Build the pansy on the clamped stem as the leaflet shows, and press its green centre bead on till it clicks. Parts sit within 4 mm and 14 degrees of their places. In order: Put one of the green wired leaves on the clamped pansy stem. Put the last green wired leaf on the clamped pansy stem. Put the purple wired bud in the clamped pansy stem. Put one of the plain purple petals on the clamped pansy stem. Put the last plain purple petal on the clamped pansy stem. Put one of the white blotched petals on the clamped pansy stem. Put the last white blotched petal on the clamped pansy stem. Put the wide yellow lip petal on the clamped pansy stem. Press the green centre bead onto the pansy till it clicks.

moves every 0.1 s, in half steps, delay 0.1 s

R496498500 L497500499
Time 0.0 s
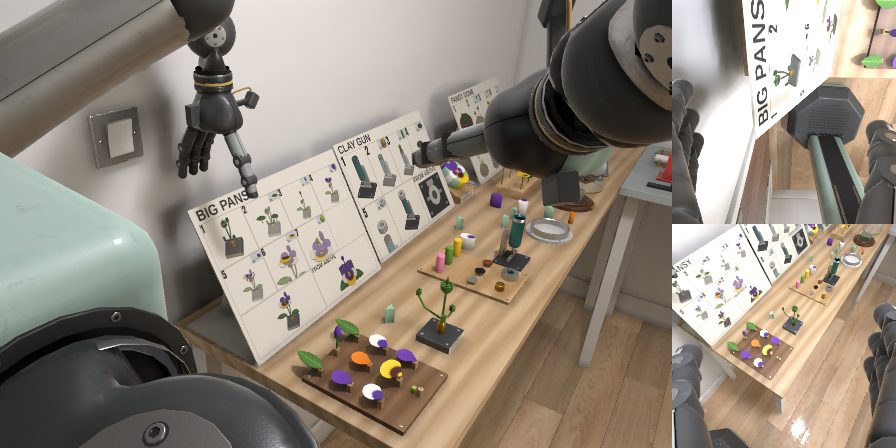C527 R540540367503550587600492501126t500425645i523574647m500574647r477574647e570536247 L454588463500600500578500438126t500576645i523426647m500426647r477426647e463508391

R496492500 L497494499
R497480499e501482502 L496480500e497482504
R496462497e501464502 L496462500e497464504
R495450498e502456504 L495452498e497456504
R495450498e502456508 L496450497e497458504
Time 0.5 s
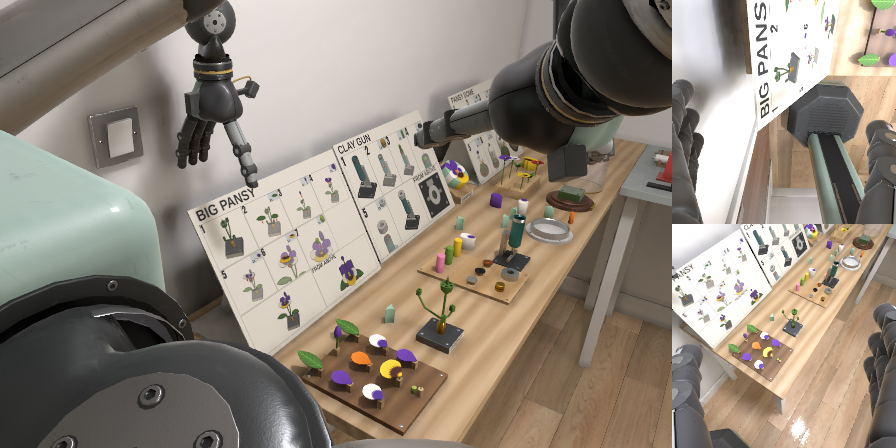C527 R540534367503550587600492501126t500425645i523574647m500574647r477574647e570532247 L454582463500600500578500438126t500576645i523426647m500426647r477426647e463503391

R497452499e501458506 L497452499e497460504
R498462501e501462502 L498464501e500464504
R496480502e501472497 L497480499e503474505
hold
R496498497 L496500500
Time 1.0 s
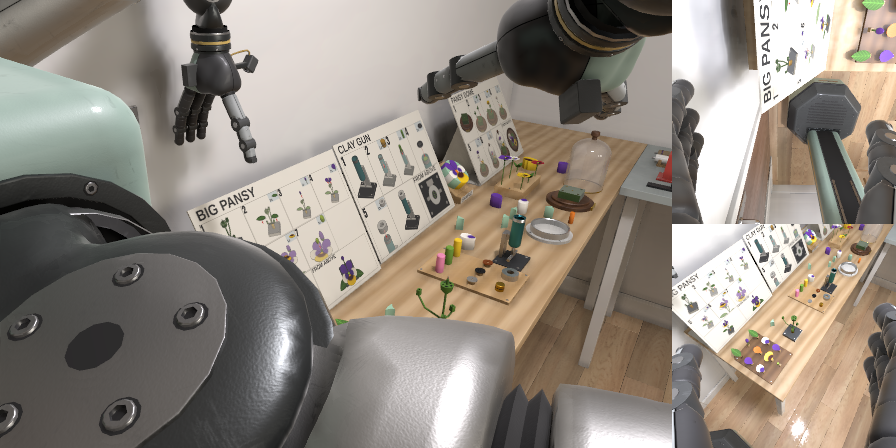C527 R540525367503550587600492501126t500425645i523574647m500574647r477574647e570521247 L454572463500600500578500438126t500576645i523426647m500426647r477426647e463493391

hold
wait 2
Ri500503499r500503499
Ri500511495r500511495
Ri500517491r500517491
Ri500521487r500521487
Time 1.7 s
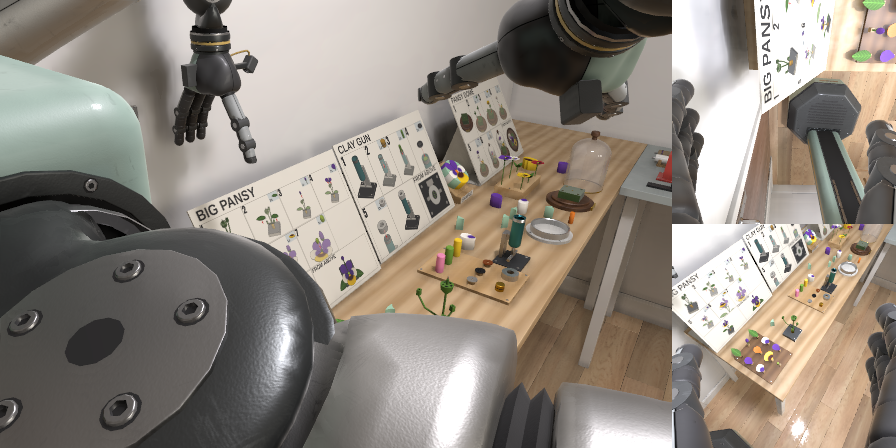C527 R540525367503550587600492501126t500425645i523577646m500574647r477577646e570521247 L454573463500600500578500438126t500576645i523426647m500426647r477426647e463493391

Ri500517489r500517489
Ri500511492r500511492
Ri500507494r500507494
Ri500504496r500504496
hold
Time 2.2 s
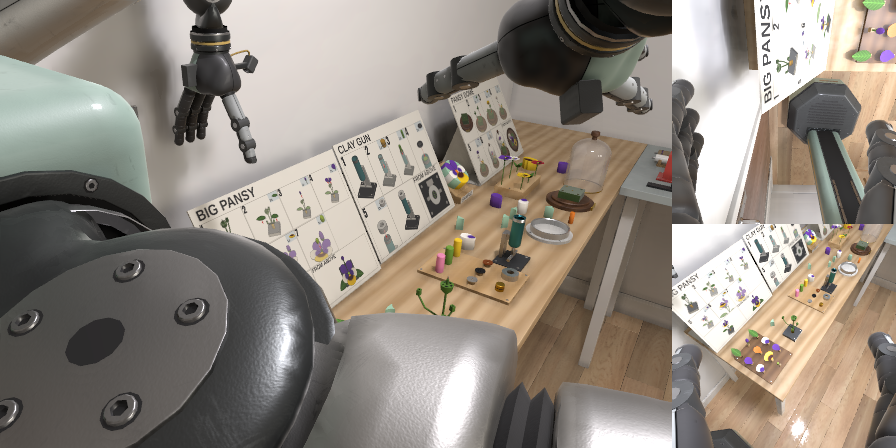C527 R540525367503550587600492501126t500424645i523600632m500574647r477600632e570521247 L454573463500600500578500438126t500576645i523426647m500426647r477426647e463493391

R495500503
R494508515500502504500
R493524533498504513500
R489544556496506518500e517502548 L497500499
R485564574495510525500e516500564
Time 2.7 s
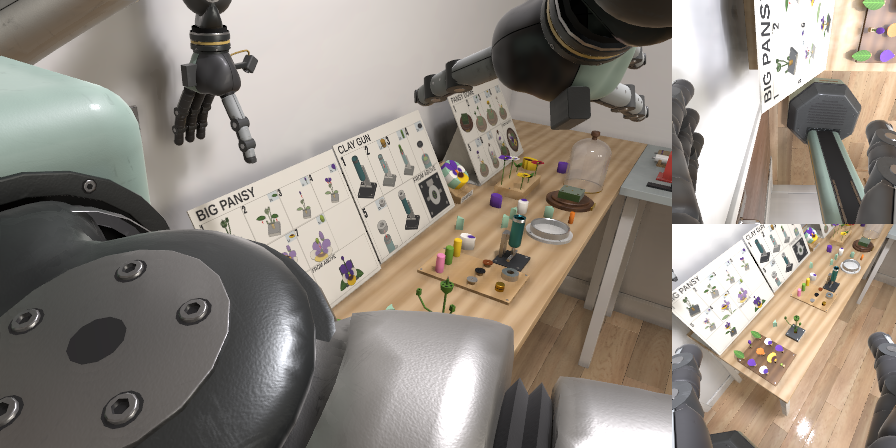C527 R540528371502551586600497500126t500424645i523602629m500574647r477602629e571521251 L454572463500600500578500438126t500576645i523426647m500426647r477426647e463493391

R482586585493514529500e518504579
R478608589492518532500e515508587
R473628585490522533500e511516596
R470646575487526530500e507524605
R469654560487528526500e501526602
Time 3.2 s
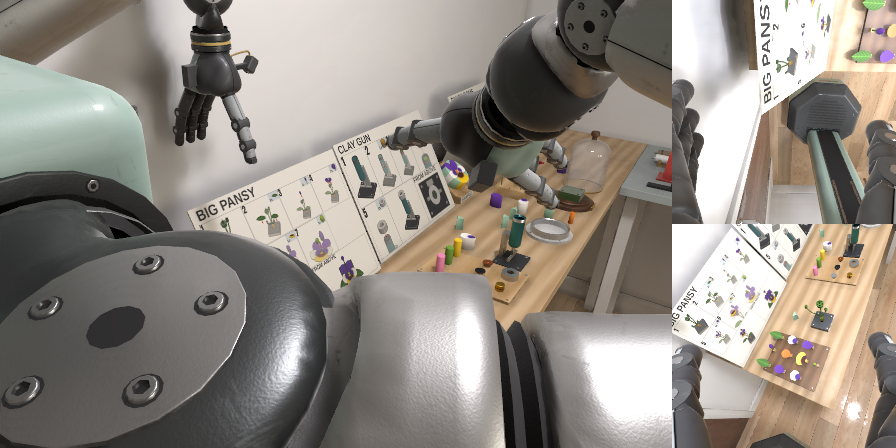C527 R535554393499557582596524485126t500424645i523602629m500574647r477602629e576522272 L454573463500600500578500438126t500576645i523426647m500426647r477426647e463493391

R469652544488528520500e495530591
R471642527490528515500e492534586
R476622511491524509500e491532571
R482598501494518506500e489522551
R487568498496512505500e492516536
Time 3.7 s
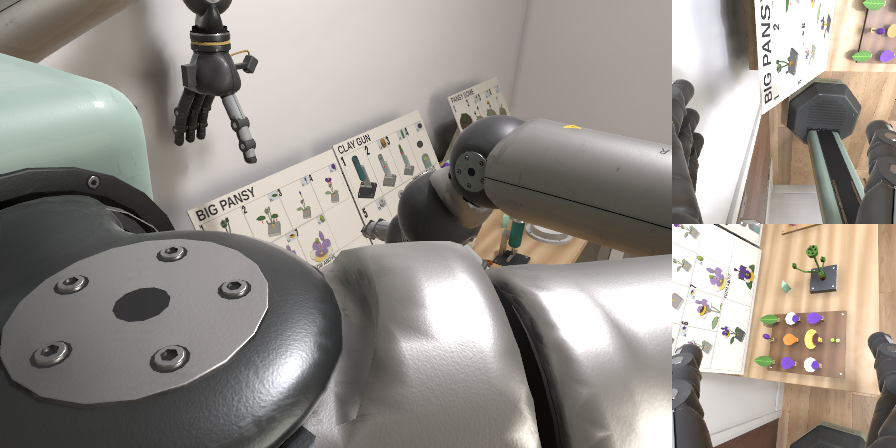C527 R528594404507566575583538459126t500424645i523602629m500574647r477602629e574530296 L454573464500600500578500438126t500576645i523426647m500426647r477426647e463493391

R492536498496508502500e495512525
Re498506513
hold
hold
hold
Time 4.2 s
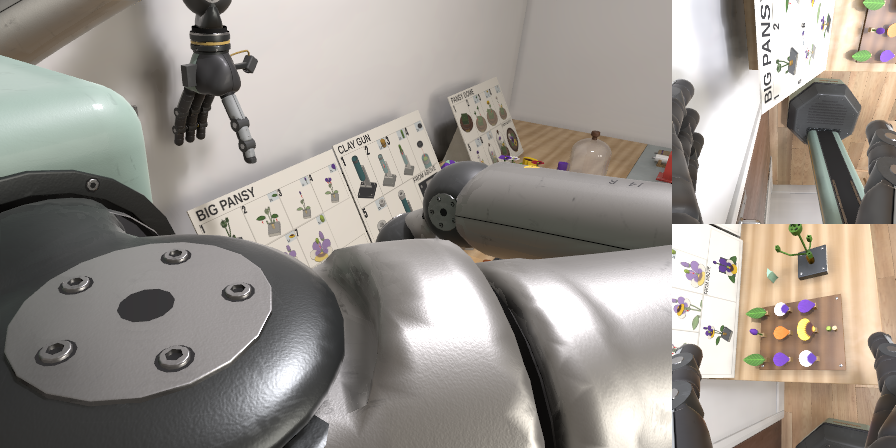C527 R526604404510568572579538453126t500424645i523602629m500574647r477602629e573533301 L454573463500600500578500438126t500576645i523426647m500426647r477426647e463493391

hold
hold
hold
R496496497
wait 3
B502497503
B508488509
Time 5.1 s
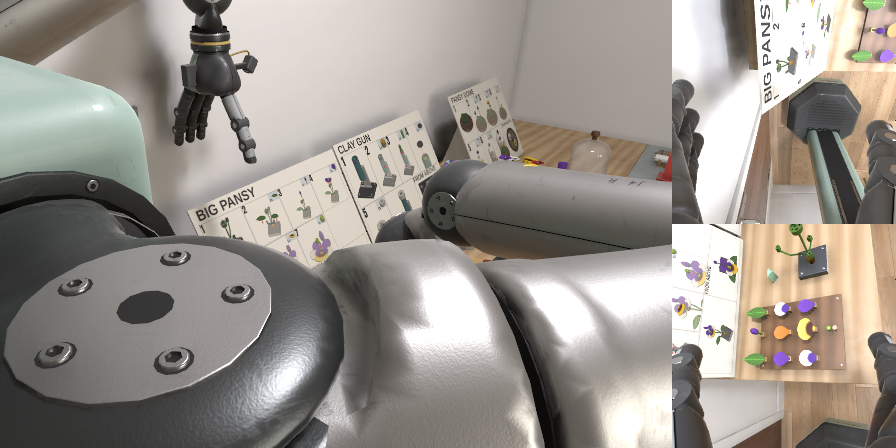C527 R526603404510568572579538453126t500424645i523602629m500574647r477602629e573532301 L453573463500600500578500438126t500576645i523426647m500426647r477426647e463493391

B516477518
B524467526
B530459533
B534453537
B536451539
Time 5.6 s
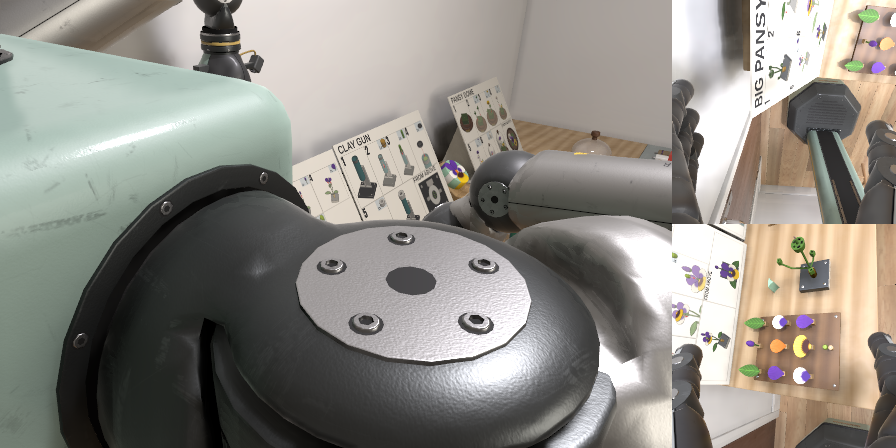C527 R537603412504569573583538460126t500424645i523602629m500574647r477602629e590532311 L459573464500600500584500445126t500576645i523426647m500426647r477426647e473493392

B534454537
B532457535
B527464530
B519473522
B511484513
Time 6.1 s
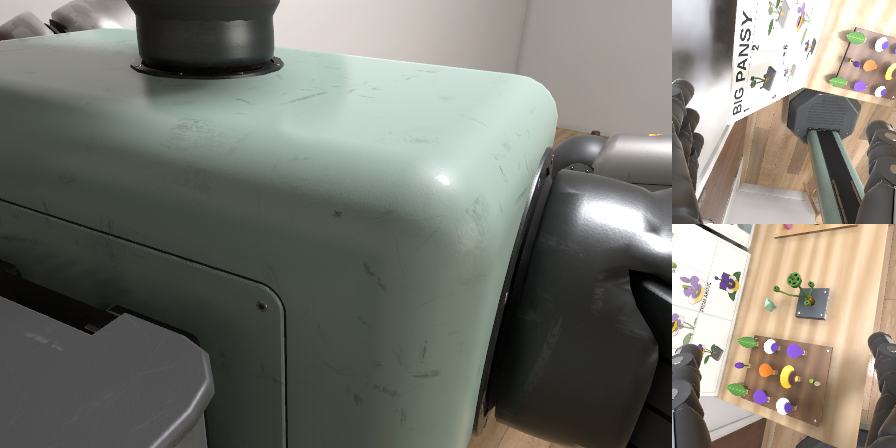C527 R551604424494569573588538471126t500424645i523602629m500574647r477602629e617532333 L467573466500600500590500456126t500576645i523426647m500426647r477426647e490493397

B504493506
B501495506
B501491513
B503484522
B505477530
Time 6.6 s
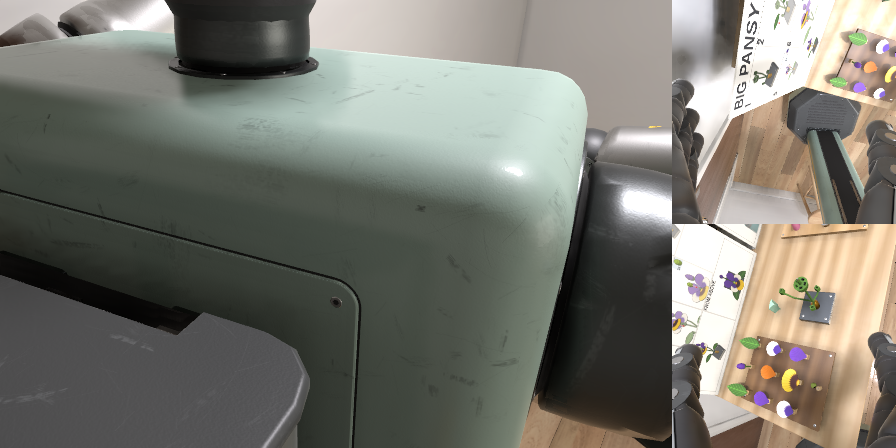C527 R549603426491568572589538475126t500424645i523602629m500574647r477602629e622532339 L463572464501600500592499461126t500576645i523426647m500426647r477426647e493493397

B507471538
B508466545
B509461553
B510458559
B512454564
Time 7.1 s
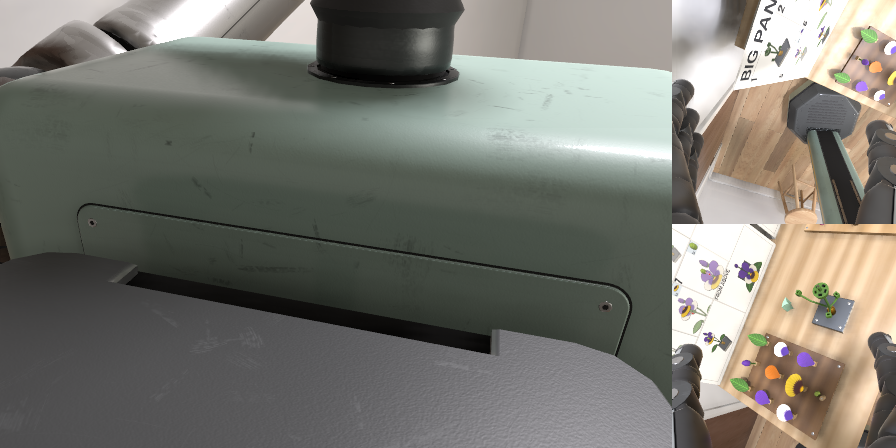C527 R547603433479569570592538490126t500424645i523602629m500574647r477602629e632532357 L456573456500600500597500477126t500576645i523426647m500426647r477426647e495493395

B513450569
B513446573
B514444577
B515442580
B516442579
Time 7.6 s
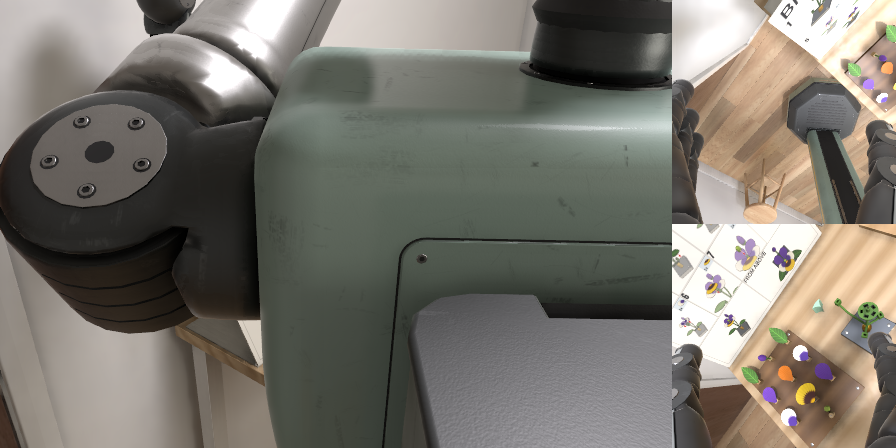C527 R538603441460568561591538516126t500424645i523602629m500574647r477602629e641532391 L444573438500600500600500504126t500576645i523426647m500426647r477426647e499493391

B516441581
B516441582
B515442580
B515444578
B514446575
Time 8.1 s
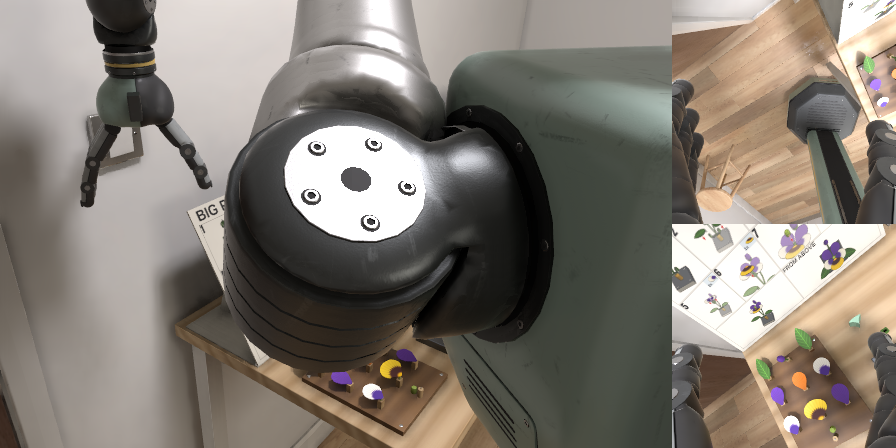C527 R527603448444569546582538543126t500424645i523602629m500574647r477602629e639532431 L438573417500600500594500534126t500576645i523426647m500426647r477426647e504493388

B513448571
B512452565
B511456561
B509461555
B508465549
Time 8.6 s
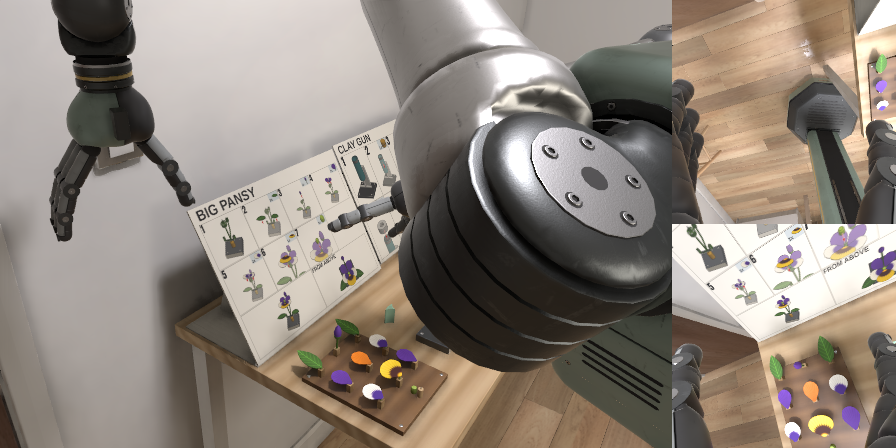C527 R516603451434568530568538562126t500424645i523602629m500574647r477602629e629532463 L438573398500600500582500557126t500576645i523426647m500426647r477426647e510493386

B507470540
B505476532
B504482524
B502488516
B501495508
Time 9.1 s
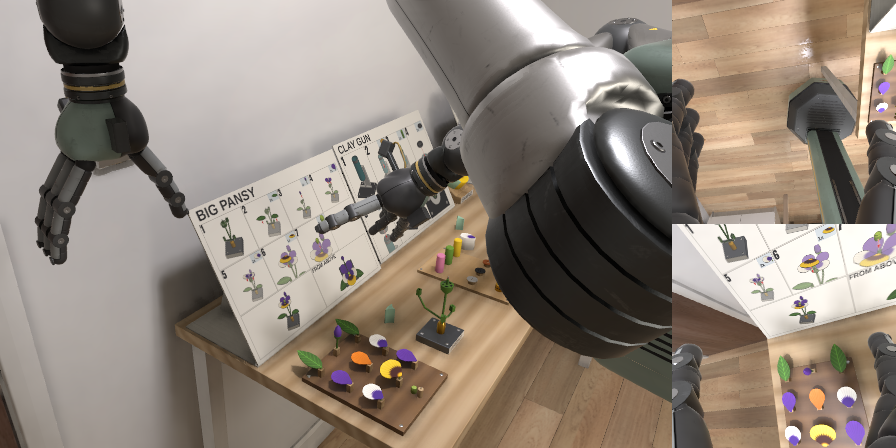C527 R510603451430568522560538571126t500424645i523602629m500574647r477602629e619532480 L440573389500600500574500567126t500576645i523426647m500426647r477426647e513493386

hold
hold
hold
hold
hold
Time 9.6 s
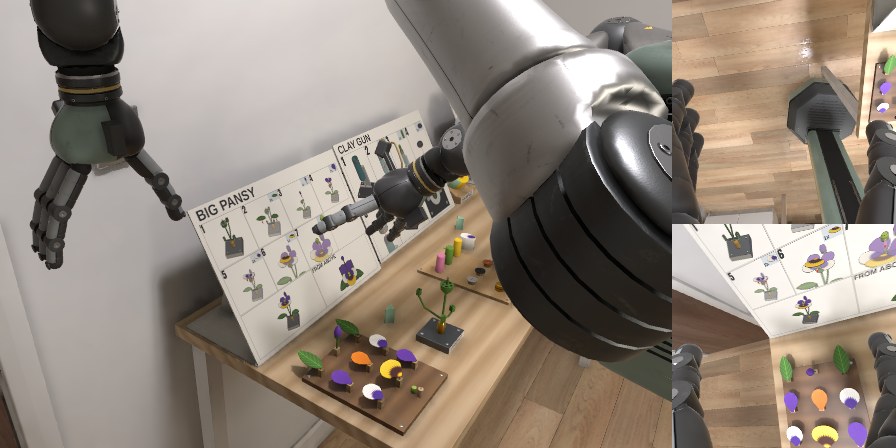C527 R509603450430569521559538571126t500424645i523602629m500574647r477602629e618532481 L439573387500600500573500568126t500576645i523426647m500426647r477426647e513493386

R502484499498500496500t500502500m500498500
R500476500497502490500t500506500m500494500
R492496507491508466500t500509500m500491500
R490530515483512443500t500510500m500490500
R489566517482516437500t500510500m500490500
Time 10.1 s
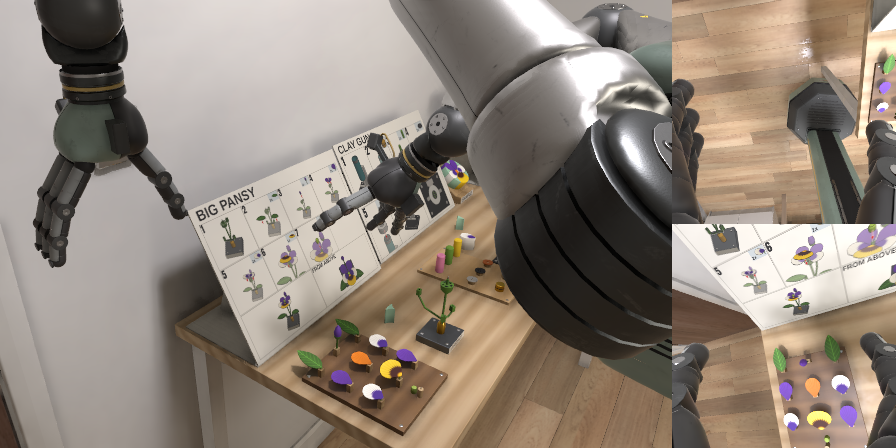C527 R509603452444580519567531568117t500432645i523602629m500566647r477602629e611527480 L440572388500600500573500568126t500576645i523426647m500426647r477426647e513493386

R491598516485516442500t500508500m500490500
R495616512488512457500t500507499m500489499
R499620510493508470500t500506499m500489499
R503614505497504481500t500506500m500489500
R502602504499502489500t500507500m500489496e460552472
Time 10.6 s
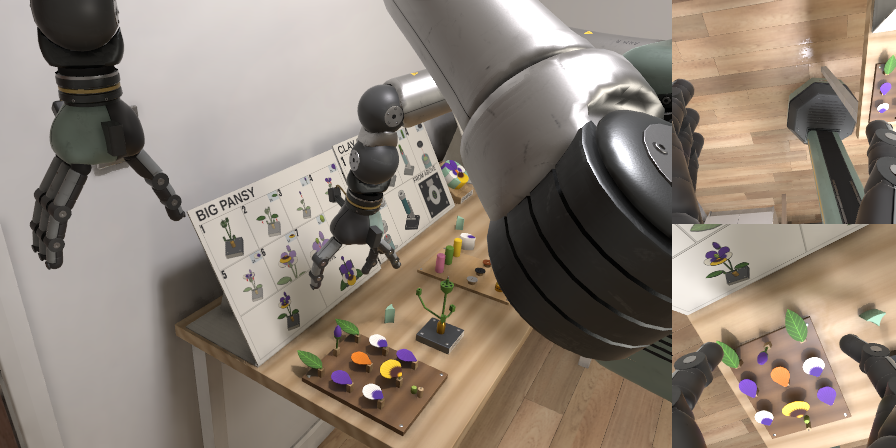C527 R508633456485598512582506557089t500443645i523602629m500550646r477602629e585534470 L439573388500600500573500568126t500576645i523426647m500426647r477426647e513493386

R503586501t500508500m500489491
R502568499502500499500t500509500m500489487
R502548499t500509497m500490488
R500528500t500509494m500490492
Rt500509491m500496496
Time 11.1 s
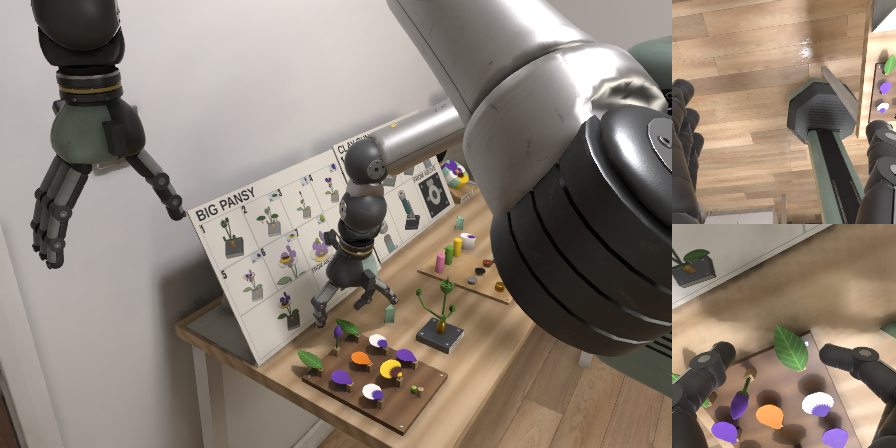C527 R508652456489599512583503556060t500453644i523602629m500532633r477602629e579545465 L439573387500600500573500568126t500576645i523426647m500426647r477426647e513492387

R502502499t500509489m500497499
Rt500510488m500497500
Rt500510492
Rt500508496
Rt500501503i500499501m500491497r500499501
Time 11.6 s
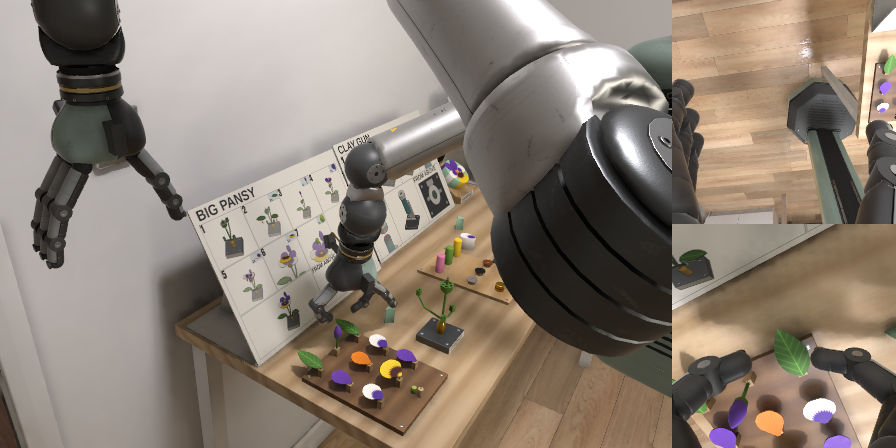C527 R508653456488599512583503556039t500469629i523602629m500526631r477602629e579546465 L439573388500600500573500568126t500576645i523426647m500426647r477426647e513492387

Rt500495503i500501500m500499500r500501500
R504498500t500498500
R506500499t500501498
R509504495i500499501m500502501r500499501
R512508493499500498500
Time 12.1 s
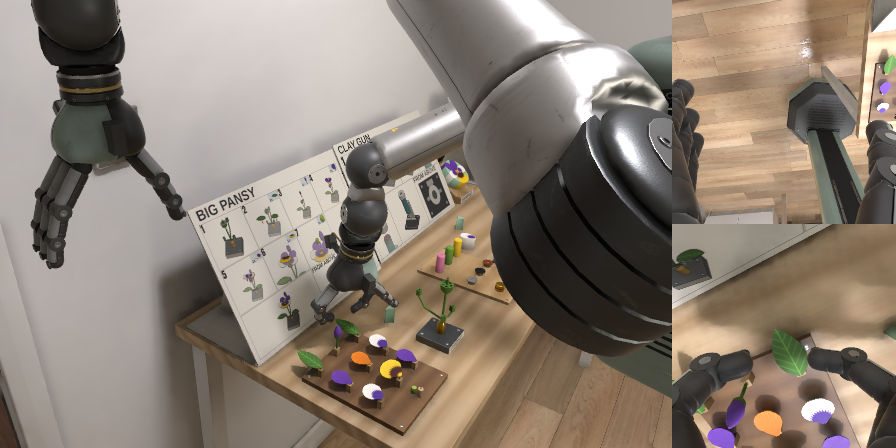C527 R508653456488599512583503556038t500469630i523603628m500524630r477603628e579546465 L439573388500600500573500568126t500576645i523426647m500426647r477426647e513492387

R513510495t500503499m500499500
R510510497t500503500m500501500
R505506497
R502502499m500501500
hold
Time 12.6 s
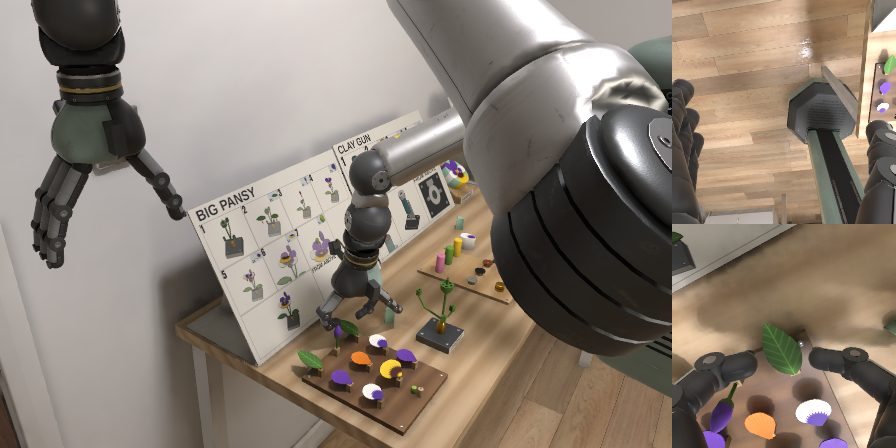C527 R510656455489599511583503556035t500472629i523603629m500525631r477603629e580548465 L439573388500600500573500568126t500576645i523426647m500426647r477426647e513492386

hold
hold
R501504497
R501510497502500499500
R503512496
R502508499
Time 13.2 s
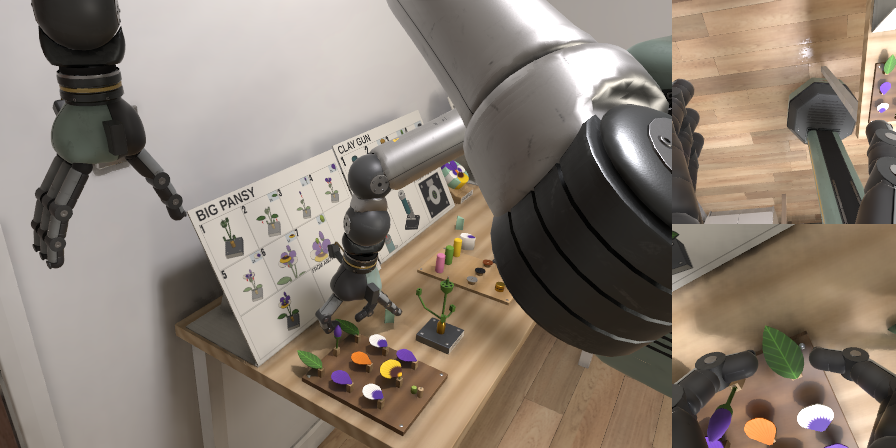C527 R510658455490599512583502556035t500472629i523603629m500525631r477603629e579549465 L439573388500600500573500568126t500576645i523426647m500426647r477426647e513492386

R502504499
hold
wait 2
Rt500504500m500496500
Rt500507500m500495500
Rt500505500m500495500
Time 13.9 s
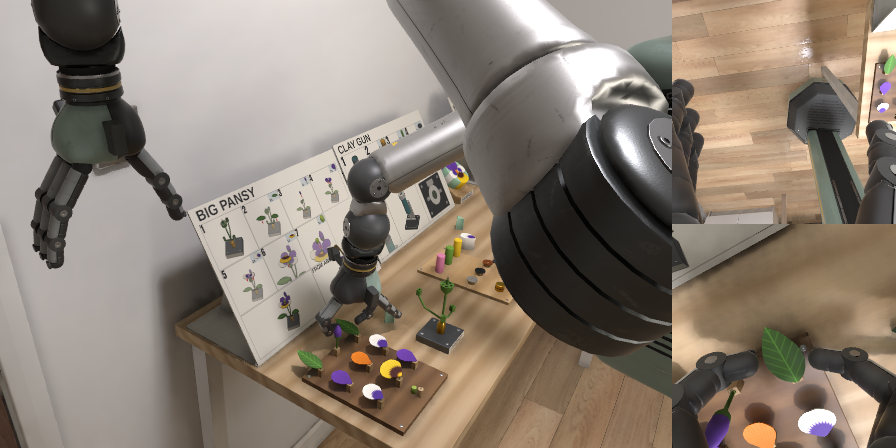C527 R510659455490599512583502556032t500474629i523603629m500524631r477603629e579549464 L439573388500600500573500568126t500576645i523426647m500426647r477426647e513492387

Rm500495500
Rt500502500m500495500
Rt500502500
Rt500499499m500498499
Rt500501498i500497502m500496498r500497502
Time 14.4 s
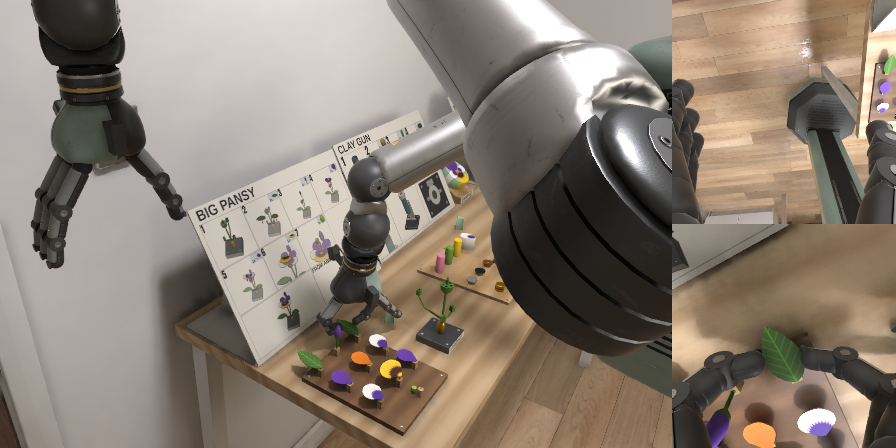C527 R510659455490599512583502556023t500478630i523603629m500519631r477603629e579549464 L440573388500600500573500568126t500576645i523426647m500426647r477426647e513492386

R502500499i500495505r500495505
Rt500503498i500494505m500495498r500494505
Rt500502499i500494505r500494505
R502496499i500494505r500494505
R502490499i500495504r500495504
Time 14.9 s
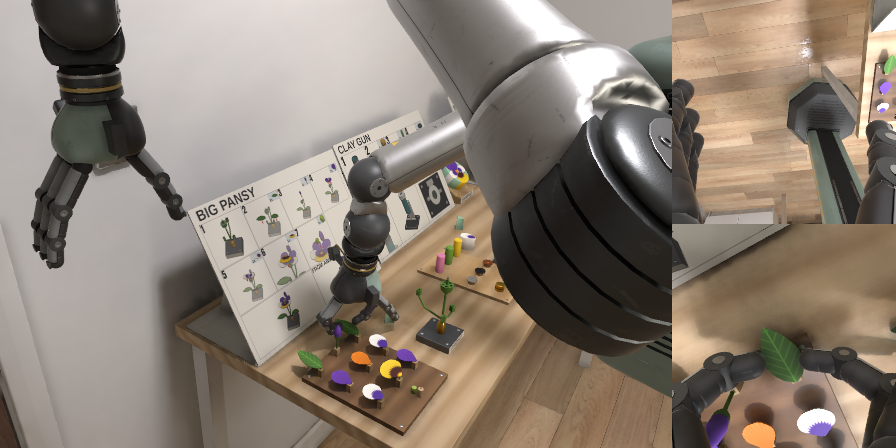C527 R510659455490599512583502556022t500478628i523596635m500518630r477596635e579549464 L440573388500600500573500568126t500576645i523426647m500426647r477426647e513492387

R502484499i500497502r500497502
R502480499i500500499r500500499
R504470498
R505452497500502500500
R514428497498512501500
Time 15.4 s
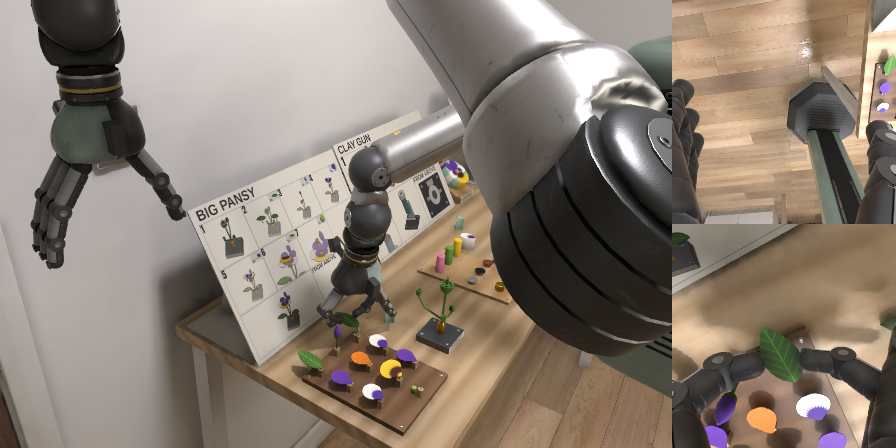C527 R510653455490599512583502556022t500478629i523589640m500518630r477589640e580547465 L439573388500600500573500568126t500576645i523426647m500426647r477426647e513492386

R525406496496528500500
R543404499495546498500e522450520
R563416502494564497500e528432519 Le494504497
R578438505494574497500e531418515
R589456509495578496500e537428514
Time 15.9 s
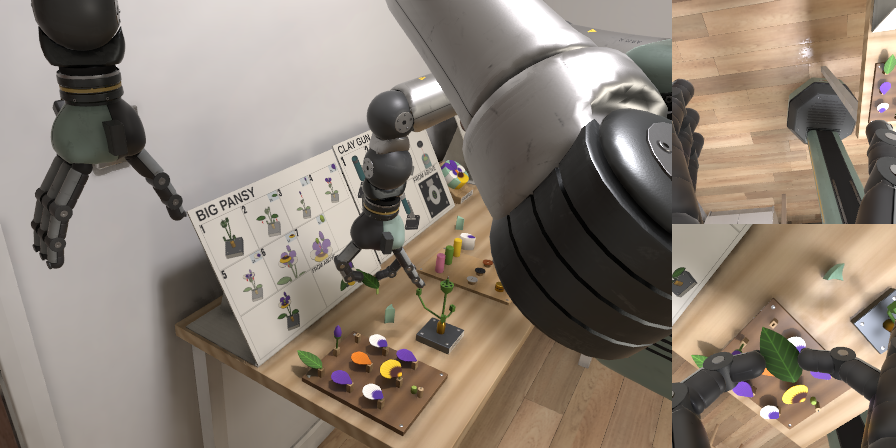C527 R521630455495599512598503519022t500478629i523589640m500517630r477589640e587533471 L439573388501600500573500568126t500576645i523426647m500426647r477426647e513493386

R594470510497580495500e542446514
R597480511500580496500e546456514
R598488513502580495500e552476517
R598494513502582495500e551478514
R594502513504582495500e548486513
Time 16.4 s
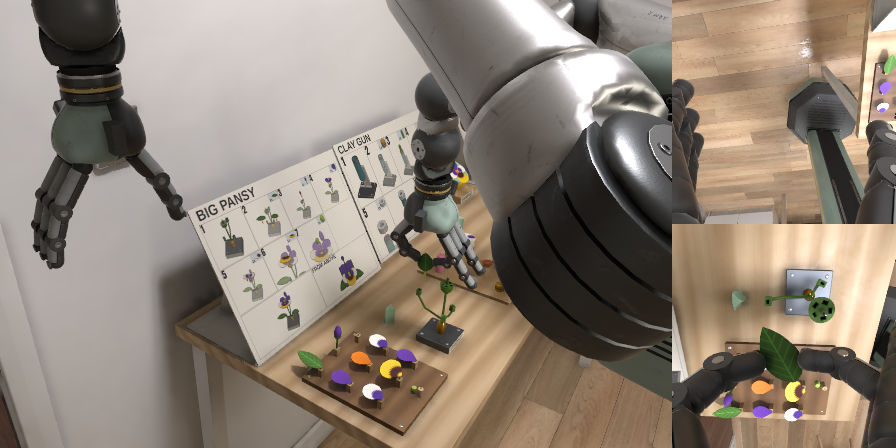C527 R548624459507599510584500446022t500478629i523589640m500517630r477589640e601518476 L440573388501600500573500568126t500576645i523426647m500426647r477426647e513493386

R588510511506582494500e543506513
R574528510508578493500e529522512
R551546511511572494500
R528558510509556495500
R506562506505534497500
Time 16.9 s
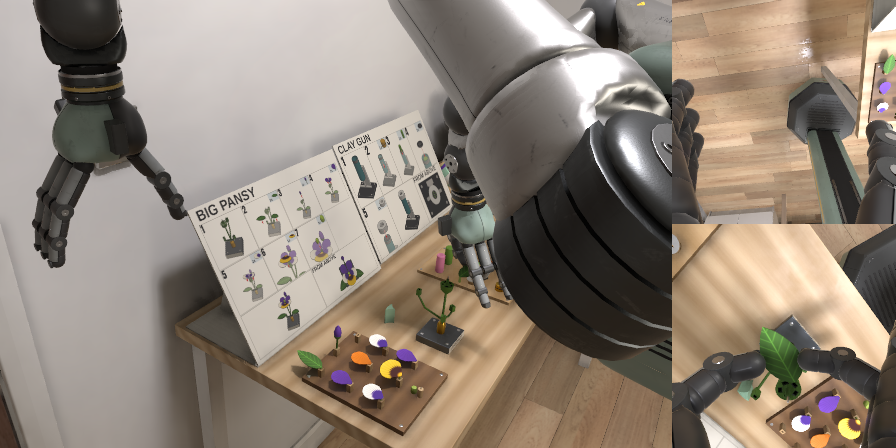C527 R567632462518598508527503404022t500478629i523589640m500517630r477589640e611520479 L440573388500600500573500568126t500576645i523426647m500426647r477426647e513493386

R492552502504516498500
R494536501
R497520499
hold
hold
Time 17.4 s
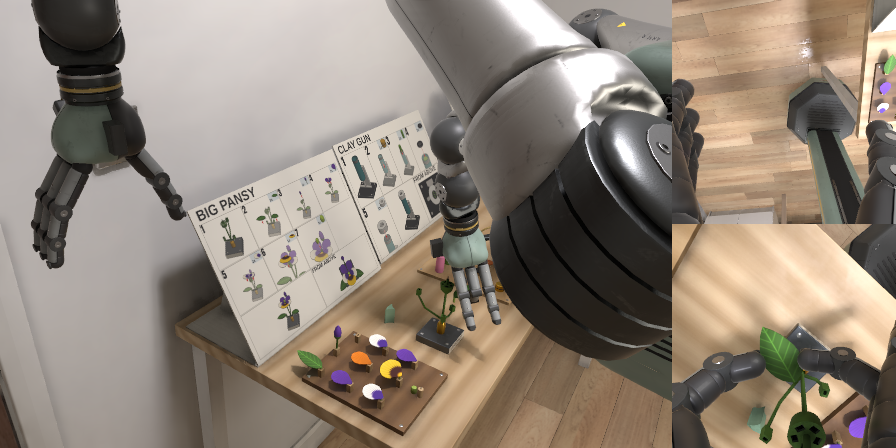C527 R566643463520598508516505401022t500478629i523589640m500517630r477589640e607529479 L440573388500600500573500568126t500576645i523426647m500426647r477426647e513493386

hold
hold
R500502500503498501500
R498506501505496502500
R500506500
R502504499
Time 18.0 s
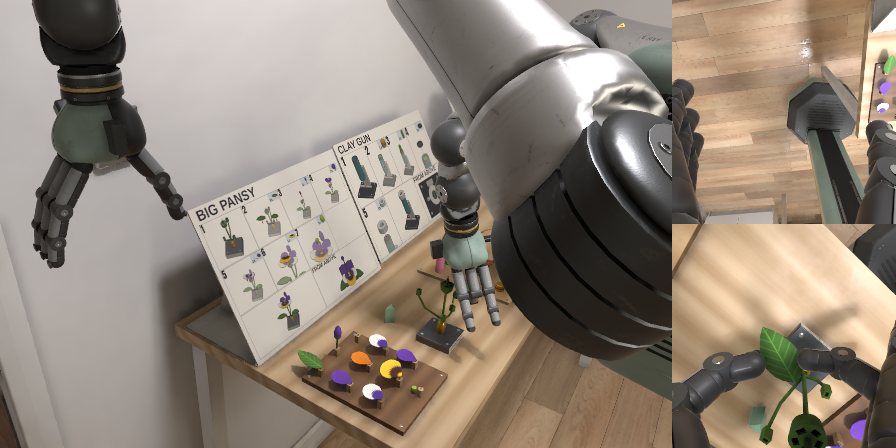C527 R566644464520598510517507402022t500478629i523589640m500517630r477589640e606530479 L440573388500600500573500568126t500576645i523426647m500426647r477426647e513493386

R502502499
R502504499
R501506497
R501506497
R501506497
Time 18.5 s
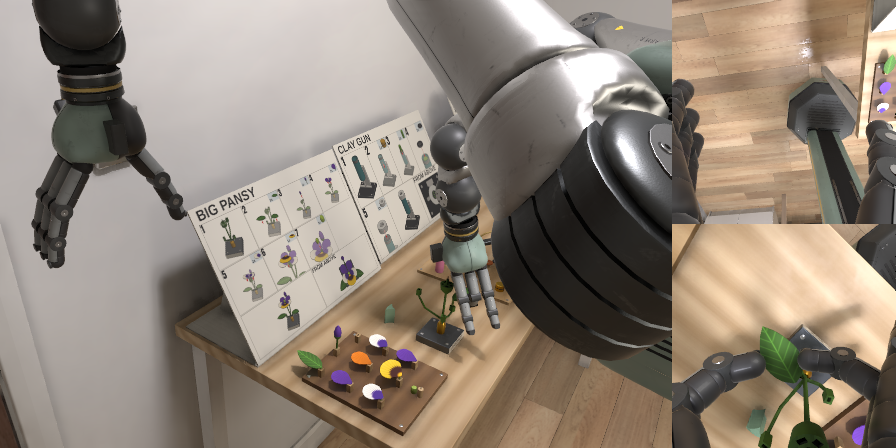C527 R566645464519598510518507402022t500478629i523589640m500517630r477589640e606531479 L440573388500600500573500568126t500576645i523426647m500426647r477426647e513493386

R499506498
hold
hold
hold
R502500499t500501500i500502498m500498499r500502498
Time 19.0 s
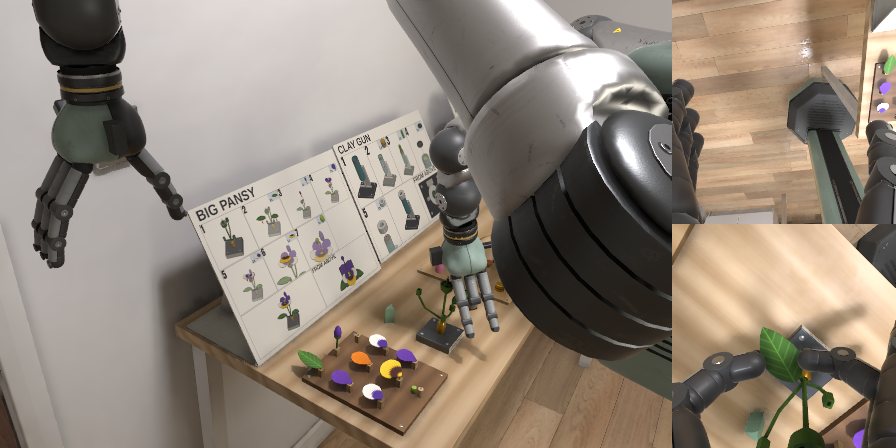C527 R566647464520598510518507402022t500478629i523589640m500517630r477589640e605532479 L440573388500600500573500568126t500576645i523426647m500426647r477426647e513493386

R502502499t500501500i500501500m500499500r500501500
Rt500499500m500501500
R499502498
Rt500498500m500502500
Rt500498500m500502500
